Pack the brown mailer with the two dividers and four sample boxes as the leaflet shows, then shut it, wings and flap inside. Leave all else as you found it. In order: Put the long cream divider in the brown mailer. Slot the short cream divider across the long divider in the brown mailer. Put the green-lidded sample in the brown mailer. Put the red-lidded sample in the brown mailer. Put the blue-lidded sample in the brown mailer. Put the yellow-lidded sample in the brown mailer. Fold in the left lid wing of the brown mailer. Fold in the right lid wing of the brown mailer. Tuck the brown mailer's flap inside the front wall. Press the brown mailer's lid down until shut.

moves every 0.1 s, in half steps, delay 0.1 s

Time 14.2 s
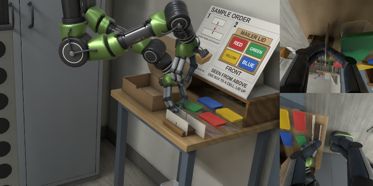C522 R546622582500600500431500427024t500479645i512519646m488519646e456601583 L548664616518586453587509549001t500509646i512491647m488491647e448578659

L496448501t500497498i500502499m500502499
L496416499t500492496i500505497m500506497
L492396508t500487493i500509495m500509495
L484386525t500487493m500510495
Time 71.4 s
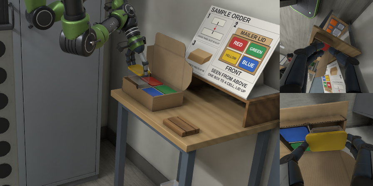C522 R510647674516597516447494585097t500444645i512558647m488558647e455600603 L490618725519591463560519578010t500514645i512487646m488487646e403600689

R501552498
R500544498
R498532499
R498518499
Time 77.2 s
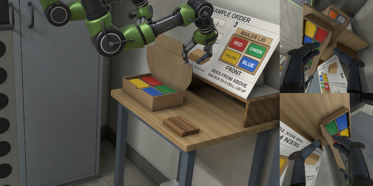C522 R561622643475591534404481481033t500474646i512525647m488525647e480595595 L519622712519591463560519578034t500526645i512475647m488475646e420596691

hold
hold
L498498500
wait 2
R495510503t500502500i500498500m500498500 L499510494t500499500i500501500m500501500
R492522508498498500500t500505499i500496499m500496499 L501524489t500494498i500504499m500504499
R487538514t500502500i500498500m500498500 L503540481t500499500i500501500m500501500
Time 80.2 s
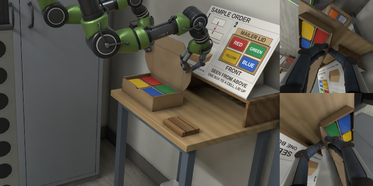C522 R559633647475591533404481480000t500490645i512504645m488510647e476597596 L521633708519591463560519578000t500509644i512496644m488490647e418597689

Rt500519490m500481491 Lt500481490
hold
hold
Rm500481491
R498496499
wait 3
R489498499500502500500 L492500492500498500500
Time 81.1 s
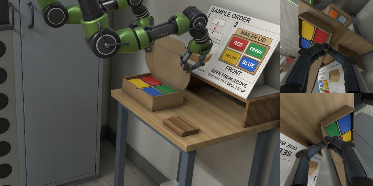C522 R558633647475591533404481480000t500492644i512504645m488510646e476597596 L521633708519591463560519578000t500508644i512497644m488491646e418597689

R479500497500508500500 L486500485500490500500
R470500497502534500500 L482502478500466500500
R467500498502560500500 L483500473500440500500
R464500503502580500500 L488498470500420498500
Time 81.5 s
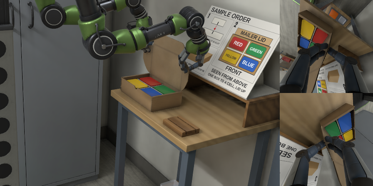C522 R556633646478591535402481489000t500492644i512504645m488509646e473598595 L519634706522591465552519583000t500508644i512497644m488491646e416598687

R465500507500588500500 L494498467500412498500
R468500512500588500500 L498498468500412498500t500482491i500514493m500517492
R471500516502586500500i500486493m500485493 L502500468500416498500
R473500515503582497500 L503500470501420496500
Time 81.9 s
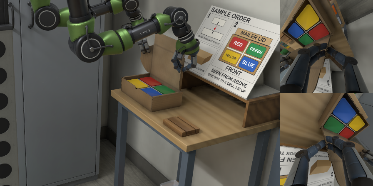C522 R552633646497591541408481535000t500491644i512504645m488506646e463600593 L517633702536591479508519598000t500509644i512496645m488494646e412599683

R470502512507576494500 L500502469502424491500
R467504506512570489500 L494506467506430484500i500515492m500514493
R461508502518560481500i500485491m500487493 L485510467509438477500
R459516494524544473500 L477516467514456467500
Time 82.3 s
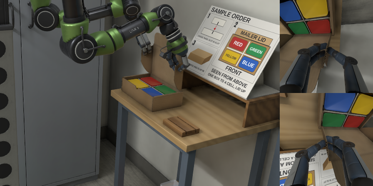C522 R548634648519589542430482570000t500491644i512505645m488506646e456601591 L517634698546589499468518593000t500509644i512496645m488494646e413599680

R458520488527528466500 L469520469519472462500
R456528482529514462500 L463528468524486457500
R455532478530506457500 L462534471526494454500
R457540478533502452500 L462540472529498451500
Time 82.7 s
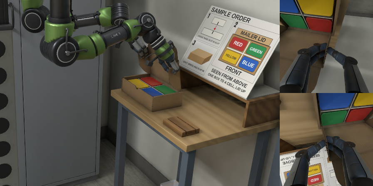C522 R542637646542577549439484578000t500491644i512505645m488506646e442602582 L513637693562576517456516588000t500509644i512496645m488494646e402601678

R459544477533500450500 L463546474530500449500
R462548479533498450500 L467550475530502449500
R465550482531498451500 L469552477531502451500
R470550487530498455500 L477552481528502456500
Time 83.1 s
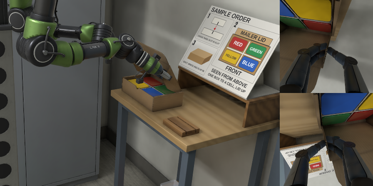C522 R537643642561553559436488576000t500492644i512505645m488507646e427599569 L507643690580552529459513590000t500509644i512496645m488494646e388602679

R473546490528498462500 L480546485525502461500i500516491
R479532497518496475500 L487534489516504473500
hold
R492504502505498495500 L499508496502502493500
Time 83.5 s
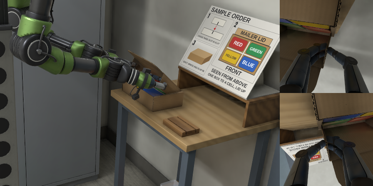C522 R533649640569532566433491574000t500491644i512505645m488506645e423597565 L504649688589531534462509592000t500509644i512496645m488494646e385602681

R496500501t500518491i500483491 L500502498
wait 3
Lt500491496i500509496m500507497
Lt500499500i500501500m500501500
Lt500501500i500499500m500498500
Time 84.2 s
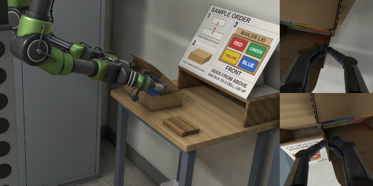C522 R533649640569530566433491574000t500491644i512505645m488506645e423597565 L504649688589529534462509592000t500509644i512496645m488494646e385602681

Lt500502500i500497500m500497500
Lt500503500i500496500m500496500
Lt500508500i500490500m500490500
Lt500512500i500488501m500489500
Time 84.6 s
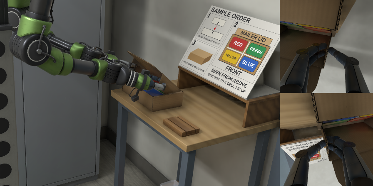C522 R533649640569530566433491574000t500491644i512505645m488506645e423597565 L504649688590529533463509592005t500514645i512492645m488490646e385602681

Lt500512500i500489501
Lt500504500i500493501m500494500
Lt500499501m500497501
L489496497
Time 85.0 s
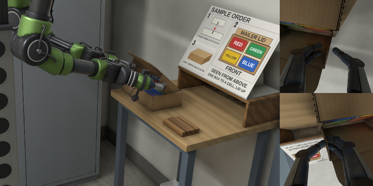C522 R533649641569530566433491574000t500492644i512505645m488507646e423597565 L504649688590530533463509592027t500524645i512480646m488480646e385602681

L470490489
L447480478496498499500t500499500
L425468465485492498500
Ri500482490 L418452455466484494500
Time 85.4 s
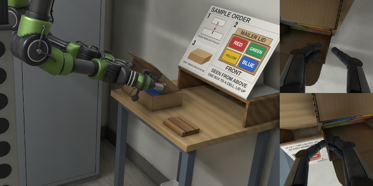C522 R533649641569530566433491574000t500492644i512505645m488507646e423597565 L499648685589530533462511592026t500522646i512480646m488479647e382602682

L420442446442472492500
L436436442423462491500
L456438441415458489500
L487444441410456488500
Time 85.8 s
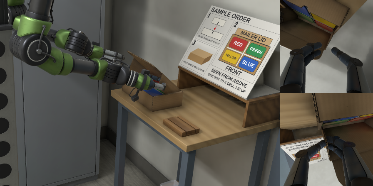C522 R533649641569530566433491574000t500492644i512505645m488507646e423597565 L487639677585537537450540577026t500522646i512480646m488479647e375600687

L519452444408456488500
L546458447408454488500
L563462449408456488500
L570464451408456488500
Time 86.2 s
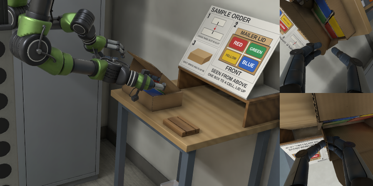C522 R533649641569530566433491574000t500492644i512505645m488507646e423597565 L490631668579550535439572533026t500522646i512480646m488479647e379601685

L571466453408456488500
L571476461419460490500
L568492475436470492500
L559508489457480494500
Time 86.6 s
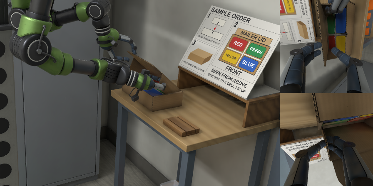C522 R533649641569530566433491574000t500492644i512505645m488507646e423597565 L501627660575561526443579480026t500522646i512480646m488479647e390602679

L548516500
L530518505
hold
Rt500517492i500481489 L504504501
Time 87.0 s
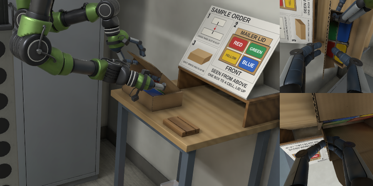C522 R533649641569530566433491574000t500492644i512505645m488507646e423597565 L509630660574563523446576466026t500522646i512480646m488479647e396602677

L500500500
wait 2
Lt500495500i500504501m500506500
hold
Lt500495500i500505500m500506500
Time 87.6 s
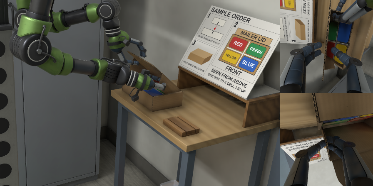C522 R533649641569530566433491574000t500492644i512505645m488507646e423597565 L509630660574563522446577466021t500520646i512481647m488481647e397602677

Lt500495500i500506500m500506500
Lt500495500i500506500m500506500
Lt500495500i500506500m500506500
Lt500495500i500506500m500506500
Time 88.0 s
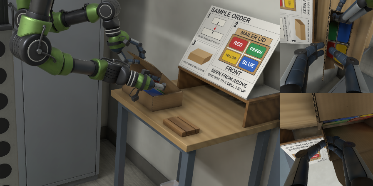C522 R533649641569530566433491574000t500492644i512505645m488507646e423597565 L509630660574563522446577466008t500514646i512487647m488488647e397602677

Lt500495500i500506500m500506500
Lt500495500i500506500m500501500
Lt500499499i500502499m500503499
Lt500495497i500505497m500506497
Lt500490495i500508496m500510496
Lt500488494i500510495m500511495
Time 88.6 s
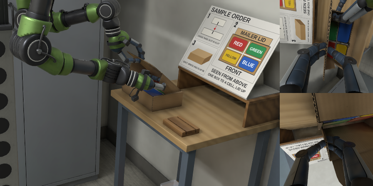C522 R533649641569530566433491574000t500492644i512505645m488507646e423597565 L509630660574563522446577466000t500509645i512493647m488493647e397602677

hold
Lm500511495
Li500510496
Rt500513495i500485492m500490496
Rt500504499i500495498m500497499
Rt500499500i500501500m500501500
Rt500498500i500502500m500502500
Rt500497499i500503499m500503499
Rt500496500i500504500m500504500
Rt500486501i500514501m500513500
Rt500479502i500522502m500521501
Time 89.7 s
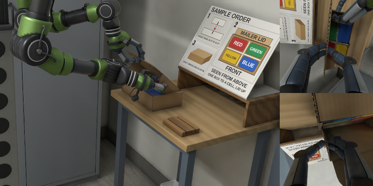C522 R533649641569530566433491574005t500488644i512509645m488510646e423597565 L509630660574563522446577466000t500508645i512493647m488493647e397602677

Rt500474501i500528501m500527500
Rt500473500i500528500m500528500
Rt500482500i500520500
Rm500511500
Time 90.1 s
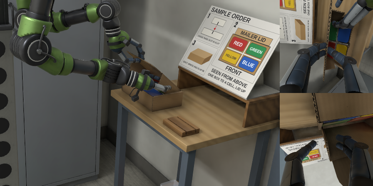C522 R533649641569530566433491574059t500461646i512537647m488537647e423597565 L509630660574563522446577466000t500508645i512493647m488493647e397602677

hold
hold
R495498497
R484492487497506505500
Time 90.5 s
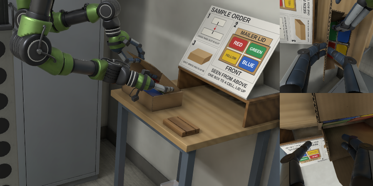C522 R533649641569530566433491574079t500451646i512547647m488548647e423597565 L509630660574563522446577466000t500508645i512493647m488493647e397602677

R470484471493510512500
R457476451487518522500
R455470435483522531500
R485472423477524547500
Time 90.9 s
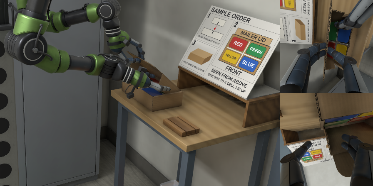C522 R529647635570538560439489578079t500451646i512547647m488548647e420595561 L509630660574563522446577466000t500508645i512493647m488493647e397602677

R520474416474524560500
R552476419468518570500 L498502499503500495500
R570474425466506577500 L496504499505500488500
R570468451464480571500 L493508498510500483500
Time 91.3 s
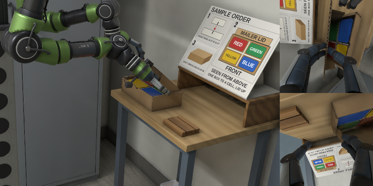C522 R532644621560567543454484588079t500451646i512548647m488548647e417595564 L509630660575562523447578466000t500508645i512493647m488493647e396602677

R564464490468446560500 L493510496514500480500
R554460526473418546500 L493512496515500480500
R549460547476402537500 L493512496515500478500
R547460556479396532500 L493512496513502478500
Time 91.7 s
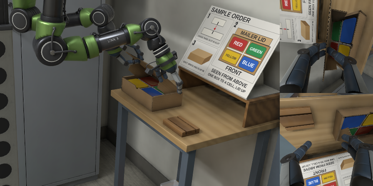C522 R541639620521589541436481574079t500451646i512548647m488548647e435601581 L508631659581552527455585472000t500508644i512493647m488493647e392602678

R546462559481394530500 L493512496513502478500
R541466564481394530500 L493512496513502478500t500490496i500511495
R537470573479396532500 L493512496515500478500
R523482589476402535500 L491512496515500478500
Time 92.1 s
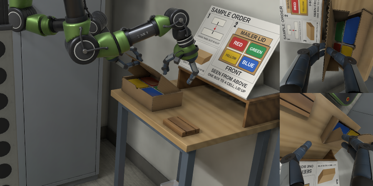C522 R547634630482593531408472529079t500451646i512548647m488548647e459601589 L508633659587539530466592479000t500507644i512492647m488493647e387602680

R503500609472414534500 L491512496514500476500
R484518624469430533500 L493512498514500476500
R469532632466444529500 L491512498514500476500
R461540632466456527500 L493510498512500481500t500491496i500513494
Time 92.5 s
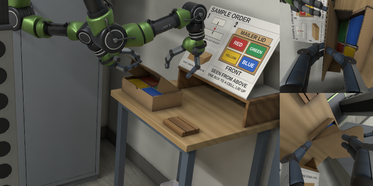C522 R548635646455589501411455491079t500451646i512548647m488548647e481594602 L507634658591525533479597486000t500507644i512492647m488493647e383602682

R457546631467460525500
R457548622470466522500
R457552608475470517500
R458556587480478511500
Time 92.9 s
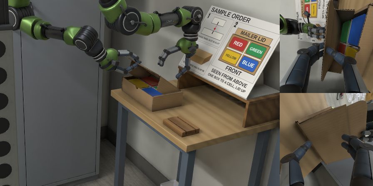C522 R542642667445579474422440482079t500451646i512548647m488548647e491582621 L507635658593517534485598490000t500507644i512492647m488493647e382602683

R458560560
R462554537
R469538514500500500500
R480522501 L496506499506500492500
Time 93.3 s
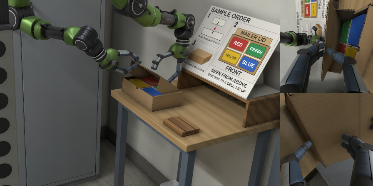C522 R536651677444575464426435480079t500451646i512548647m488548647e496570635 L507635658593517534485598490000t500507644i512492647m488493647e382602683

R486510495 L493516498518500475500
L493528496527500460500
L493534498531500453500
R495500495t500501500 L498534499529502453500t500492497i500515493
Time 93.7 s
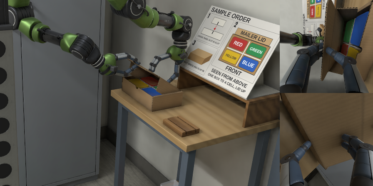C522 R534653677444575465426436480081t500450646i512548647m488548647e495571635 L506637658594501535499600500000t500507644i512491647m488493647e382601684

R495502495499500502500 L502534500528502456500
Rt500503500 L504534501524502463500
L508534500518502473500t500494498i500517492m500513494
R492502494t500506500 L511532503512502481500
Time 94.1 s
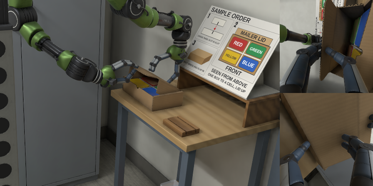C522 R534653677445576465426436480084t500447645i512548647m488548647e495571635 L505642658591473533523596515000t500505643i512489648m488491647e386602681

L514528505507500488500t500496499i500519491
R489504490497500505500t500509501 L517526508504500493500
R489504490t500511501 L518524512502500500500
Rt500513501 L520520514499500502500
